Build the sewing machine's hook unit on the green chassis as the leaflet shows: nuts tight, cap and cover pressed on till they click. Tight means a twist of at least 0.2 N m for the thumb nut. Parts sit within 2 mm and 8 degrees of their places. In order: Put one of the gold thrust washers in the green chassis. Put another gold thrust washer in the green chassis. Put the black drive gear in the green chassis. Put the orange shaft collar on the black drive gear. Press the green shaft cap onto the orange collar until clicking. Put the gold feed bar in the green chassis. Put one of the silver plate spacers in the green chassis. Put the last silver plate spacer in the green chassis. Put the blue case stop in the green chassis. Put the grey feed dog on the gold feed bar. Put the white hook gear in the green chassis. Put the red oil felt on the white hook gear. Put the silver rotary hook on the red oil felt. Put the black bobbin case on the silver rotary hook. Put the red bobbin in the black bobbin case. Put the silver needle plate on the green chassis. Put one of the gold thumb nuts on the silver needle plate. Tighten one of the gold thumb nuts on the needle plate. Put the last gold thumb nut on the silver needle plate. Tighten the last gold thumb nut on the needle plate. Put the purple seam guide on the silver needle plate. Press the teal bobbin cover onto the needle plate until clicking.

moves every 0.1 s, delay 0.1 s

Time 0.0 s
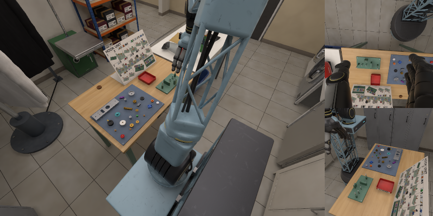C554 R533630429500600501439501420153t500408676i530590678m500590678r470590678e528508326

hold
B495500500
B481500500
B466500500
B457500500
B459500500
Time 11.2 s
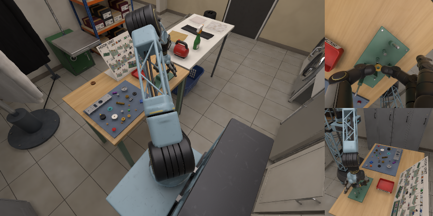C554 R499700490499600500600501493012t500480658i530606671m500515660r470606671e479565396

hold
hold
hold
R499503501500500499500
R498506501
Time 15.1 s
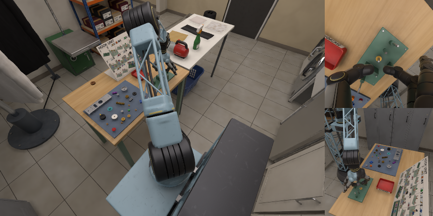C554 R497693489500600501600500492022t500476658i530615665m500521661r470614665e478563394

R472479453i500507494
R468492445500499499500i500505496r500504496
R466499442r500502498
R466500441499499500500
R466500442e487473467
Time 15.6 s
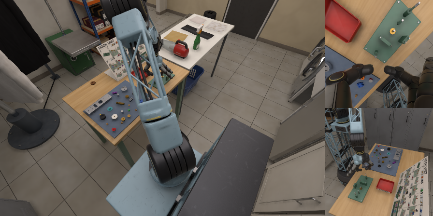C554 R482686462500600502600500493025t500475658i530623659m500523661r470624658e469542377

R466500442
R466499442498499500500
R466499441
R466500442499499500500
R467500442
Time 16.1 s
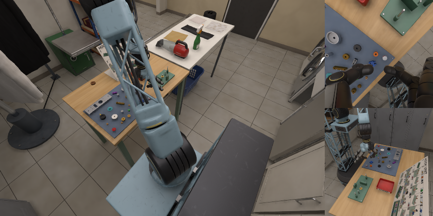C554 R464686431500600501600500494025t500475658i530623659m500523661r470624657e462529358

R467501442499499500500
R467503442
R467509444
R469517447
R475526457499499500500
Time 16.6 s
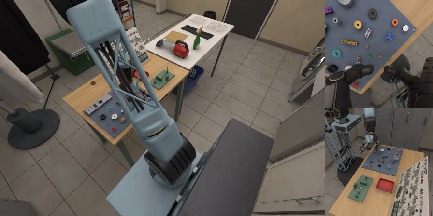C554 R446689401500600501600500495025t500475658i530623659m500523661r470624657e455521341

R482532469
R490531483
R496525493
R500514498
R500505500
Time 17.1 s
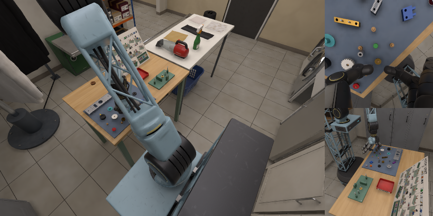C554 R439704389500600500600500496025t500475658i530623659m500523661r470624657e446527343

hold
hold
hold
R500506501
R499512501
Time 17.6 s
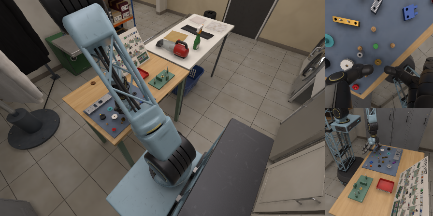C554 R439704389500600500600500496025t500475658i530623659m500523661r470624657e446528345

R499514501
R499512501
R500510500
R500508500
hold
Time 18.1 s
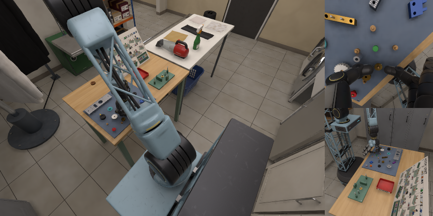C554 R438711389500600500600500496025t500475658i530623659m500523661r470624657e445533350

hold
hold
Rt500504500m500496500
Rt500505500m500494500
R500500500t500505500
Rt500504499m500494499
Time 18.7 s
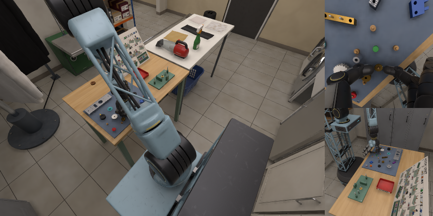C554 R438711389500600500600500496020t500477658i530623659m500520661r470624657e445533351

Rt500503500m500494500
Rt500503500m500494500
Rt500500499m500498498
Rt500501498i500499501m500496497r500495505
Ri500496504r500493506
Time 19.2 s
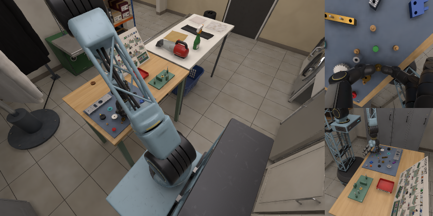C554 R438711389500600500600500496012t500479659i530623659m500515661r470624657e445533351

Rt500504498i500494505m500495498r500493506
Ri500494505r500494505
Ri500495504r500499501
hold
R500495500
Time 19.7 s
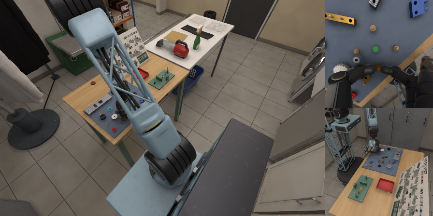C554 R438711389500600500600500496012t500480658i530615665m500515661r470615666e445533351

R500486500r500499500e505490489
R501473501e507482479
R502461502e509476468
R507455512r500495503e514475470
R516456527500499499500t500503499r500493505e519480481
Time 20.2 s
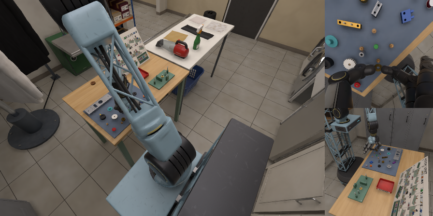C554 R439698390499600501600501496012t500480658i530614666m500515661r470613666e448526343

R525464543e520489498
R531477553e517500515
R534488557499499500500e513508527
R535496559e512513533
R535499559500499500500
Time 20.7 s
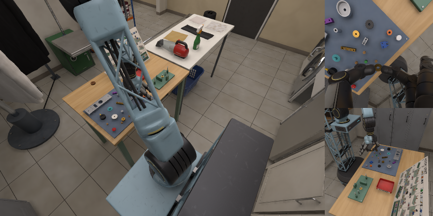C554 R454684415500600500600500498012t500479658i530614666m500515661r470606671e458522344

R535500558
R535500558501498500500
R535500558
R535500558501499500500
R535500557501499500500
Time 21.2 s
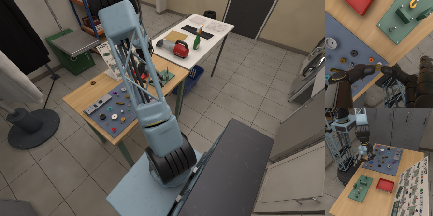C554 R473684446500600500600500500012t500479658i530614666m500515661r470606671e464532363

R535501557
R535501558501499500500
R534501558
R534500558501499500500
R534503557
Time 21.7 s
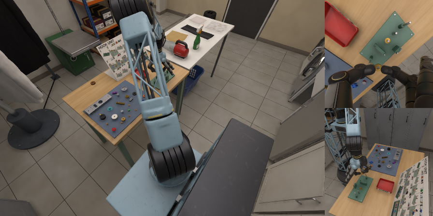C554 R492684477500600500600500502012t500479658i530614666m500515661r470606671e473547382

R534509555501499500500
R526520542
R513533521
R502536505
R498528499
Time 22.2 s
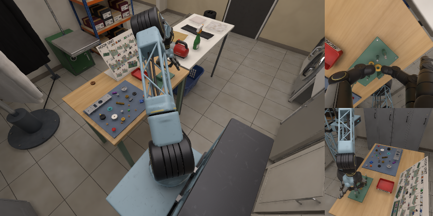C554 R504694498500600499600500504012t500479658i530614666m500515661r470606671e483568398

R499516499
R500507499
hold
R499501499
hold
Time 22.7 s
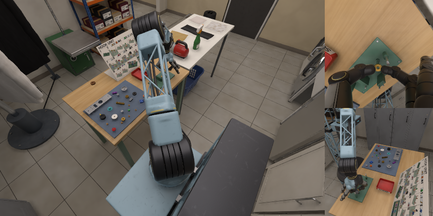C554 R504701498500600500600500503012t500479658i530614666m500515661r470606671e483572400

hold
R500499500
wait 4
R499501500501500501500
R499502499501500502500
R500503499
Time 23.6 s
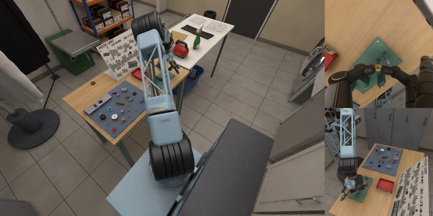C554 R504701498500600501600500503012t500479658i530614666m500515661r470606671e483572400

R500503500
R500503500
R500502500
R500503500
R500504500
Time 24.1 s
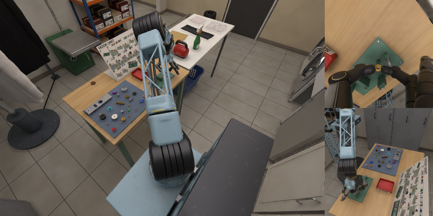C554 R504702497499600501600501503012t500479658i530614666m500515661r470606671e484572401

R500506500
R500507500
R500508500
R500509500
R500509500
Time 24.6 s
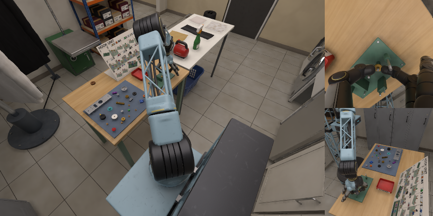C554 R504706498499600501600501503012t500480659i530614666m500515661r470606671e484574402

R500509500
R499506500
R499503500
hold
hold
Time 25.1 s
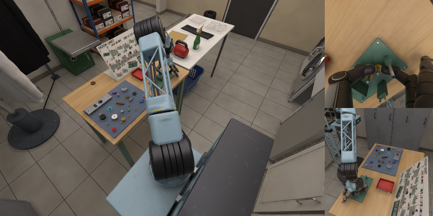C554 R504710498499600501600501503012t500480658i530614666m500515661r470606671e484577403

R500500500
Rm500496498r500500499
Rt500501499m500499499r500500499
Rt500499500m500501500r500501500
Rr500501500
Rt500498500m500501500
Rt500496500i500505496m500505500r500507495
Rt500498500i500507494r500513491
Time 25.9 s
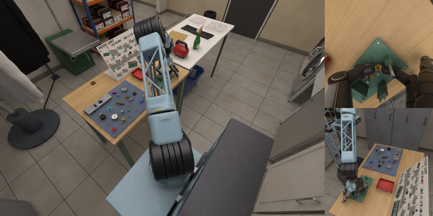C554 R504710498499600501600501503015t500478658i530614666m500516661r470607671e484577403

Ri500508493r500513490
Ri500506495r500510492
Ri500504496
Ri500502498
Rr500503497
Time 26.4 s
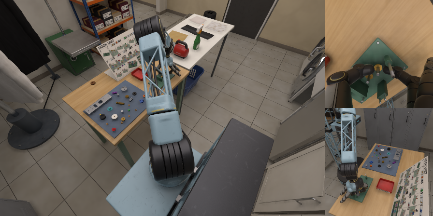C554 R504710498499600501600501503021t500477658i530623659m500520661r470622660e484577403

Rm500500499r500502498
Rt500501499i500503497r500502498
Rr500504496
R500498500t500501500
R500490500i500503497
R500479500
R500466499i500503497
R498457497t500498500i500503497m500502500
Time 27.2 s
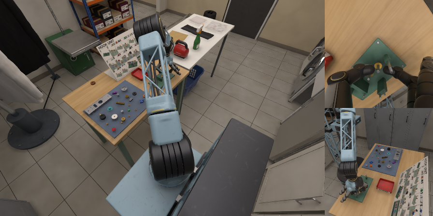C554 R504705498499600501600501503020t500478658i530619662m500520660r470622659e484574401

R489456490t500495500i500503497m500506500
R477462479499499500500t500492500i500503497m500508500
R463477468499498500500
R455491461i500505496
R452499457499498499500i500506495
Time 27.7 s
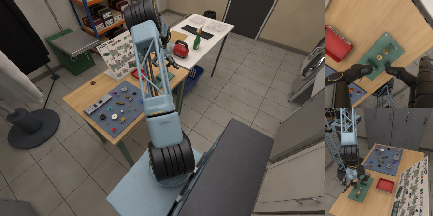C554 R495686490498600502600502504033t500471658i530616665m500527660r470622659e478557391

R452499456499497499500
R452499456i500505496e477477473
R452500457499498500500i500505496
R452502457499497500500i500505496
R452504457499497499500i500503497
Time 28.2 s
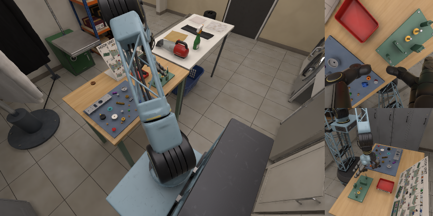C554 R469686467499600501600501508036t500469658i530622660m500528660r470622659e465544376

R453510458499497499500
R457517461
R466526469499499500500
R476531478500499500500
R486530488500499500500
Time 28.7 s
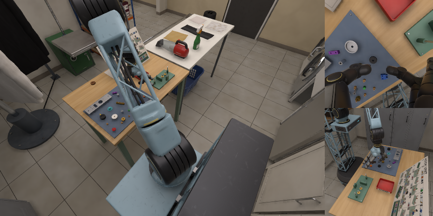C554 R446693446500600501599500512036t500469658i530624657m500528660r470622659e452541366

R494524495
R499514499
hold
hold
R500500500
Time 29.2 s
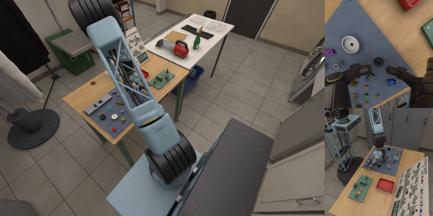C554 R442704442500600501599500513036t500469658i530624657m500528660r470622659e448546369

hold
hold
R500506499
R500512499
R500515499
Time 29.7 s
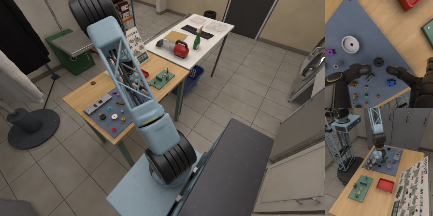C554 R442705443500600501599500513036t500469658i530624657m500528660r470622659e448546369

R500514499
R500512499
R500508500
R500503500
hold
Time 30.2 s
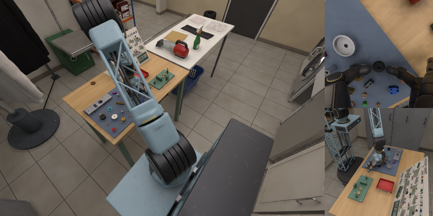C554 R442712442500600501599500513036t500469658i530624657m500528660r470622659e447550372

R501500500t500502500m500498500r500503497
Rt500505500m500495500
R500500500t500505500
Rt500504500m500495500r500503497
Rt500503500m500495500
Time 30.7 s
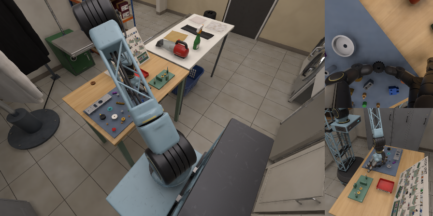C554 R442712442500600501599500513028t500473658i530624657m500524660r470621660e447550372

Rt500503500m500495500
Rt500503499m500495500
Rt500500499m500499499
Rt500501498i500495504m500496498r500501499
Rt500502498i500493506m500495497r500497503
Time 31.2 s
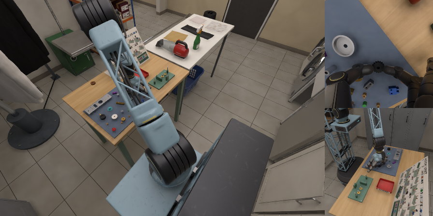C554 R442712442500600501599500513023t500474658i530624657m500521660r470621661e447550372

Rt500503498i500492506m500495498r500495504
Ri500492506r500494504
Ri500492506r500495504
Ri500492505r500494504
Ri500492505r500494504
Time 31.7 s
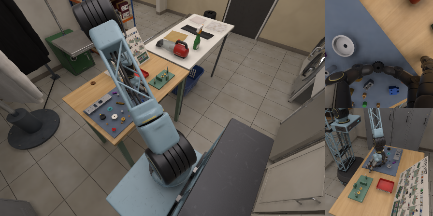C554 R442712442500600501599500513023t500474658i530612667m500521660r470613666e447550372

R500498500i500492505r500497502
R500491500i500493504r500495503
R500481500i500494503
R501468501
R503458503i500498501r500496502
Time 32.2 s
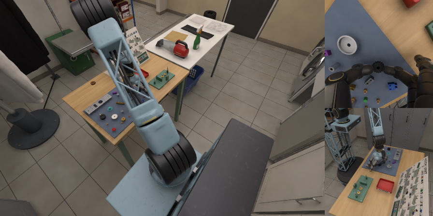C554 R442706442500600501599500513023t500474658i530601673m500521660r470607670e448548370

R514454513
R528456525r500496502
R540468536t500503499r500496502
R546481542e527504521
R549492544e527512528
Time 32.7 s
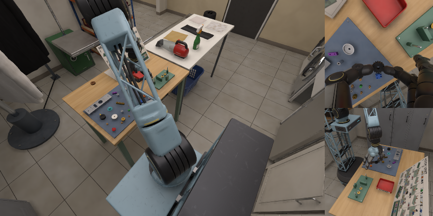C554 R455685454500600501599500513023t500474658i530600673m500521660r470602673e456539366

R550497545e526517530
R550499545500501500500e525520530
R550500545e526523530
R550501545e527525529
R550501545e528527529
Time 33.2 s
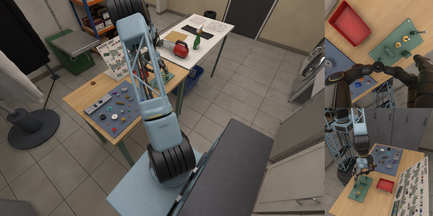C554 R482684478500600500599500513023t500474658i530600674m500520660r470601674e470548382

R549504544e528530529
R545510541501501499500e527533528
R530523527e519531523
R513534512501500500500e508525516
R502532502
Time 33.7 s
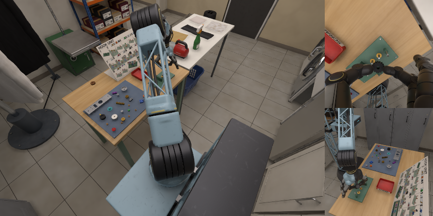C554 R503691497501600499599499512023t500474658i530600674m500520660r470601674e484565397

R500523500
R500512499
hold
hold
hold
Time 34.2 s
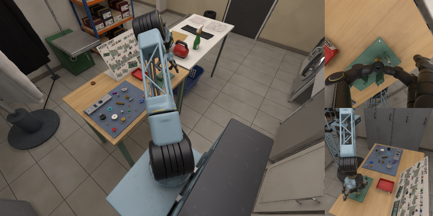C554 R504699498501600500599499512023t500474658i530600674m500520660r470601674e484571400

hold
R500500500
hold
R500501500
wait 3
R500501499
R500503499
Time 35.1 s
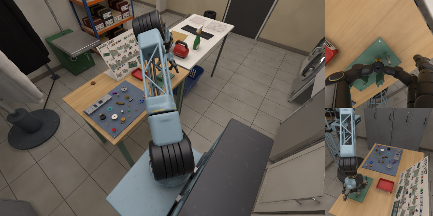C554 R504700498501600500599499512023t500474658i530600674m500520660r470601674e484571400

R499504499
R499503500
R500502500
R500502500
R500503499
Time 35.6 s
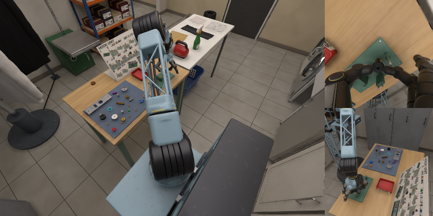C554 R504701497501600500599499512023t500474658i530600674m500520660r470601674e484572400

R500504499
R500507500
R500510500
R500512500
R500511500
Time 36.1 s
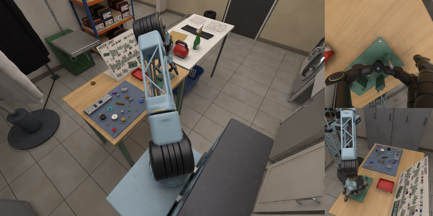C554 R504705497501600500599499512023t500474658i530600674m500520660r470601674e484574401

R500507500
R500504500
hold
hold
hold
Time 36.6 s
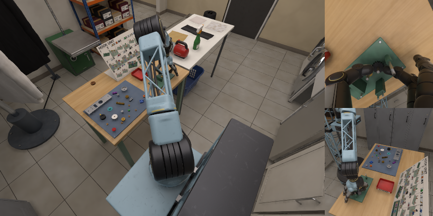C554 R504708497501600500599499512023t500474658i530600674m500520660r470601674e484576402

Rt500501500m500498500
R500500500499500499500t500499500m500501500
hold
R499500500500500500500t500498500m500502500
Rm500502500
Rt500497500i500503498m500504500r500503498
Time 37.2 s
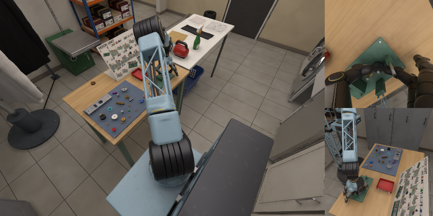C554 R504708497501600500599499512025t500473658i530600674m500521660r470601674e484576402

Rt500499500i500513492r500513492
Ri500518489m500503500r500516490
Ri500517489r500515490
Ri500512491r500512491
Ri500507494
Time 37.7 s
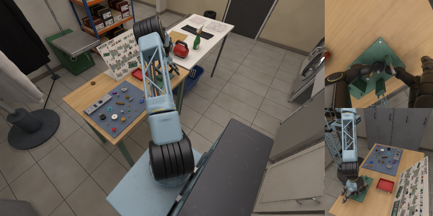C554 R504708497501600500599499512031t500472658i530617663m500526660r470616664e484576402

Rr500505496
Ri500502498
Rr500501499
R500498500
R500489500
R500478500i500501500r500503497
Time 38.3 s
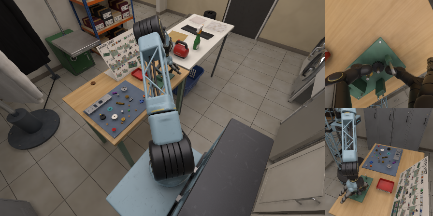C554 R504708497501600500599499512031t500472658i530624657m500526660r470623659e484576402

R500464499
R498456496t500502500m500498500r500503497
R489460482t500501500m500499500
R477470465t500503499i500497503m500496499r500500499
R467484452t500502500i500499500m500498500r500503497
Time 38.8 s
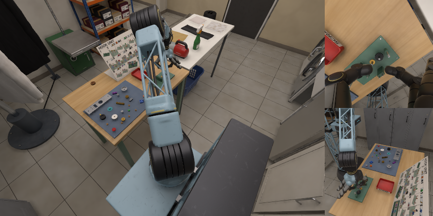C554 R502690494501600500599499512029t500473658i530625657m500525660r470622660e482563396

R464494446t500501499i500499500m500498499r500503497
R463499445499499500500t500500501i500502498m500500501r500505495
R463500445t500499500i500502499m500499500
R462501444t500502499i500497503m500496499r500502498
R463503444499500501500t500501500i500499501m500499500r500505495
